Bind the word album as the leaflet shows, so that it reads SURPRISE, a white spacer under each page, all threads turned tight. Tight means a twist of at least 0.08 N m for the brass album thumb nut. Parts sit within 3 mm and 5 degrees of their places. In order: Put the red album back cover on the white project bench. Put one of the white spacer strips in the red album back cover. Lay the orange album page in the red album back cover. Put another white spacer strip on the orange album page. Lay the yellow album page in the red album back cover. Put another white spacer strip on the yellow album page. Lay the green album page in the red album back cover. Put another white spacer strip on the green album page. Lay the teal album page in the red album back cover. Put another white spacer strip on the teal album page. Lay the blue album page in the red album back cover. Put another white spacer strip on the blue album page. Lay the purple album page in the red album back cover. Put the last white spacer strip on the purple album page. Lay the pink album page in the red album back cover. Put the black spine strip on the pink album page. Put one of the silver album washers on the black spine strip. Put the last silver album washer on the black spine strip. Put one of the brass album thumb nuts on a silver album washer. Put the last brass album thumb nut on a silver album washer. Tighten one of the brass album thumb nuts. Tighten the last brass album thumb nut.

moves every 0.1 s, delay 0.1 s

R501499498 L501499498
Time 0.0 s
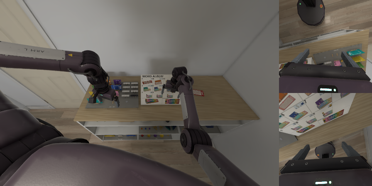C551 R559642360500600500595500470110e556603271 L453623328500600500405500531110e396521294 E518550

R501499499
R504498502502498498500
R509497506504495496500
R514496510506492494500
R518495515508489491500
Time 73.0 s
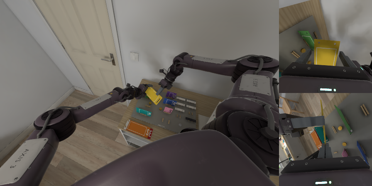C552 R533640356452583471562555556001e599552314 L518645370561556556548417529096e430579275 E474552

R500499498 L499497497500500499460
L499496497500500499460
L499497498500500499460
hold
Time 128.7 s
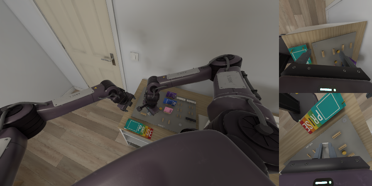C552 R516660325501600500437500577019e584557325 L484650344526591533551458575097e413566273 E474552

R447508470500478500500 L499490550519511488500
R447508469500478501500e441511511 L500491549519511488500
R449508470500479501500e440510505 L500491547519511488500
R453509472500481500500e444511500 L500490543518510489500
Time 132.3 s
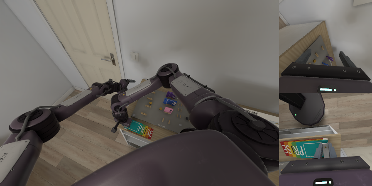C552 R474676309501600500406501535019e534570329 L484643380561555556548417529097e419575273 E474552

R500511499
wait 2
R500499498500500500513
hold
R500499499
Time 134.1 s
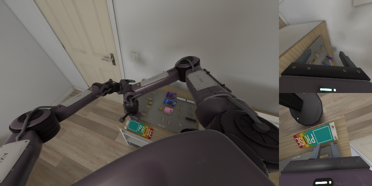C552 R493665319500600500420500560032e554563332 L484643380561555556548417529097e419575273 E474552

R553493525500523499500
R553493524500523499500
R552493524500524500500e546490481
R552493525500524500500e542490479
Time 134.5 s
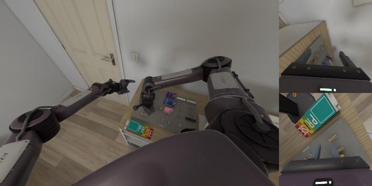C552 R516662330500600500447501585032e578560327 L484643380561555556548417529097e419575273 E474552

R553493525500523500500e538491477
R553493525500523499500
R553493526501523499500
R552493525501524500500
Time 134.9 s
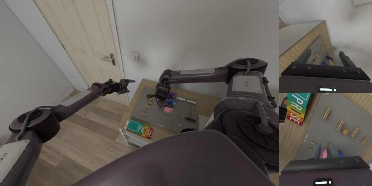C552 R539659342500600499480501598032e596555316 L484643380561555556548417529097e418575273 E474552

R552493525500524500500
R552493525500523500500
R550494524500522499500
R546497521500520499500
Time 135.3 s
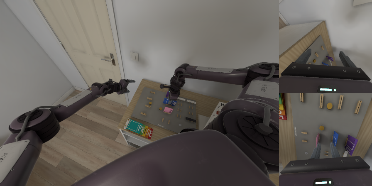C552 R562656354500600499516501599032e607554306 L483643380561555556548417529097e418575273 E474552

R530506514501514500500
R514513505501507500500
R504511500
R500505499
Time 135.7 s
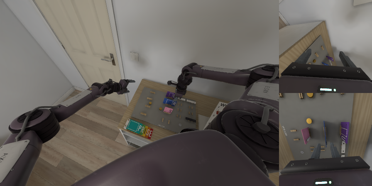C552 R573660360500600500534500594032e608554304 L483643380561555556548417529097e418575273 E474552

hold
hold
hold
R500499499
hold
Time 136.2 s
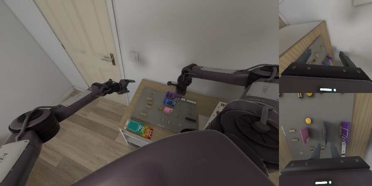C552 R574661360500600500533500594032e608555305 L483643380561555556548417529097e418575273 E474552

hold
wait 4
R498498498
hold
hold
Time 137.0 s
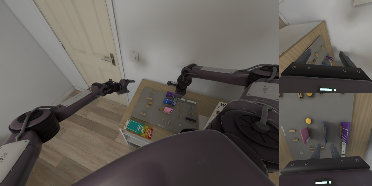C552 R573661360500600500533500594032e608555305 L483643380561555556548417529097e418575273 E474552

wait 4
R500507498
R501515498
R501518499
R501515500e492502510
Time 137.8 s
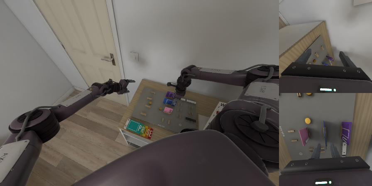C552 R574664360500600500533500594032e607555306 L483643380561555556548417529097e418575273 E474552

R500508499
R500501499
hold
hold
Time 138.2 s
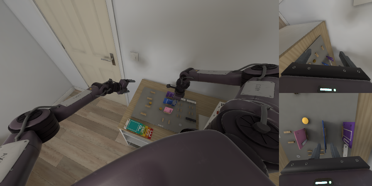C552 R574668360500600500533500594032e605555307 L483643380561555556548417529097e418575272 E474552

R499499498500500499468
hold
hold
hold
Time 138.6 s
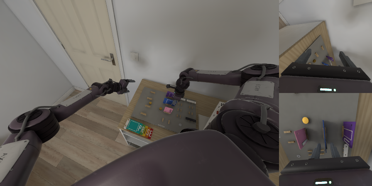C552 R574668360501600500533500594032e605556308 L483643380561555556548417529097e418575273 E474552

hold
hold
hold
hold
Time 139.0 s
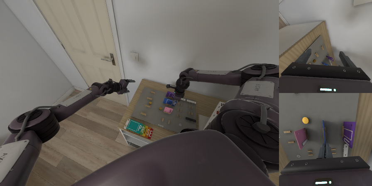C552 R574668360501600500533500594001e605556308 L483643380561555556548417529097e418575273 E474552

hold
hold
R500487499
R497475499499501501500
R482470500496506505500
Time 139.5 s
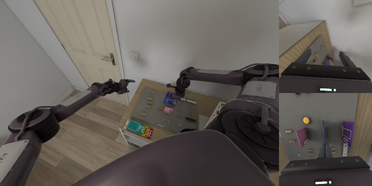C552 R574665360500600499534501594001e606555307 L483643380561555556548417529097e418575273 E474552

R464470501492511509500 L501498497
R453472503488514511500 L511497491
R448475504486515512500 L524495484
R447476504486516513500 L539493476
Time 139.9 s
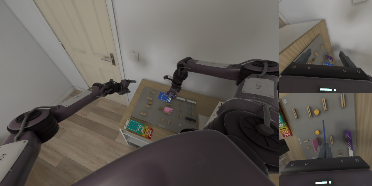C552 R558653361485598487548519586001e603554310 L487642378561555556548417529097e418575273 E474552

R448476503487516514500 L550492471e505501501
R451476502487515513500 L555495473e515503505
R454478502488514512500 L553500482e526507508
R463483503491511509500 L538507496e531508509
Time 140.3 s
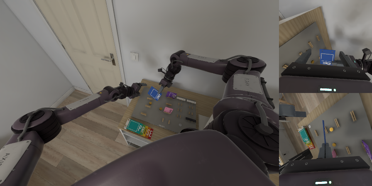C552 R535643363462589474560545566001e595555318 L509641368561555556548417529097e419576273 E474552

R474488502494507507500 L522510507
R486494500497504504500 L508506507
hold
R500498497 L499499497
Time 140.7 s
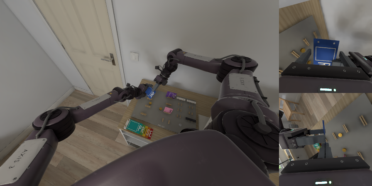C552 R526639364452583471562555556001e591556320 L518644370561555556548417529097e429579275 E474552

hold
hold
L499499499
L498499500
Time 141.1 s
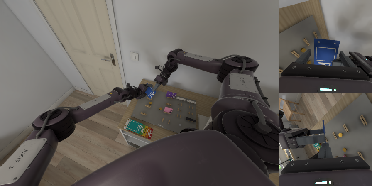C552 R526639364452583471562555556001e591556320 L518644370561555556548417529097e429579275 E474552

R500500499 L498499500
L498499499
hold
hold
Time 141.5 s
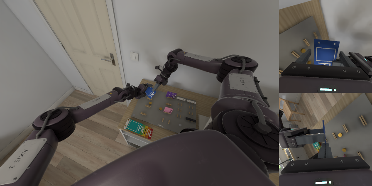C552 R526639364452583471562555556001e591556320 L517644370561555556548417529097e429579275 E474552

hold
L500499499500501500460
L501499499500501500460
L500499499500501500460
L500499498500500500460
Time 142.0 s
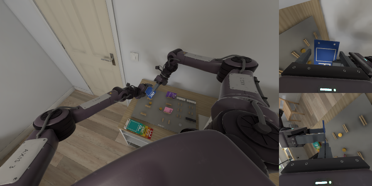C552 R526639364452583471562555556001e591556320 L518644370562555556548417529091e430578275 E474552

L499499498501500500460
L499499498501500500490
L499499498500500500490
L499499498500500500490
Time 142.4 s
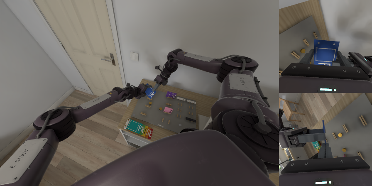C552 R526639364452583471562555556001e591556320 L518644370562555556548417528079e430579275 E474552

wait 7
L500499497
hold
hold
hold
R499498498500500500531
hold
hold
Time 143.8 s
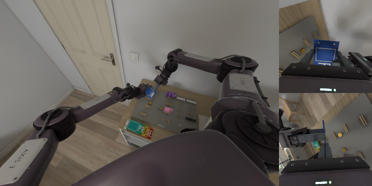C552 R526639364452583471562555556001e591556320 L518644370562555556548417529079e430579275 E474552

hold
L499498498
hold
R503494500
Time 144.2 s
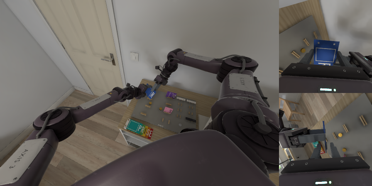C552 R526639364452583471562555556032e591556320 L518644370562555556548417528079e430579275 E474552

R509485503
R522487505502498498500e499488502 L496498494499499501500
R539500504505495495500e502487499 L490496485497498502500
R550512502507492494500e504494497 L486500475493496504500
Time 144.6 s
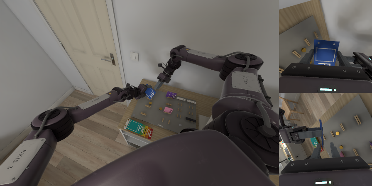C552 R534635367455584471561553559032e592553319 L517644368561557556549418530079e428578275 E474552

R554520500508491492500e505500496 L485510466487492507500
R555525500508490491500e503502497 L485517460484490510500
R555526501508490492500e503503497 L485519457483489511500
R555526501508491492500e505504497 L485519456482489512500
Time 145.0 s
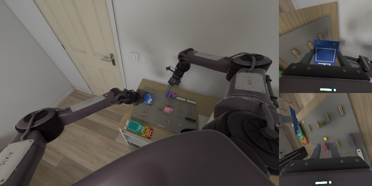C552 R558645368468592476557538573032e596552317 L510649354547573550552432551079e421576273 E474552

R554525501509491491500 L485518456481489512500
R554525501509490491500 L485519455481489511500
R555524501508490492500 L485519454481489511500
R555524501508491492500 L484518454481488512500
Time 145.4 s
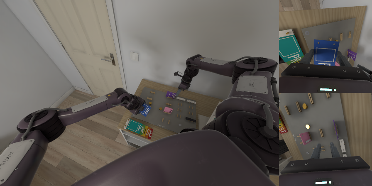C552 R582657370483597485549522584032e599553314 L503657335526591533551458575079e422577274 E474552

R554524501509491491500 L484517454481488512500
R552525501509491492500 L484518455482489511500e519504504
R549526501508491493500 L482519458483490511500e519498506
R537524501506494494500 L480517470487492509500e513493506
